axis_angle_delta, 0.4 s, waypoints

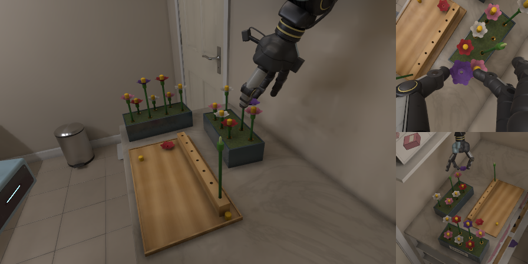R 786 272 248, -26 32 -91, 76 65 1, 45, tips 0 -36 175, 30 101 173, 0 32 177, -30 100 174. Camera 543 -266 479, 13 85 -51, 98 -18 -5

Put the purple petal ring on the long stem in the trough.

position: 4.2 6.2 2.5; rotation: -0.31 -0.40 -0.86 2.8; gripper: 3.0; thumb: 0.0 0.4 -0.1; index: 0.0 0.0 0.0; middle: 0.0 -0.5 -0.1; ring: 0.0 0.0 0.0
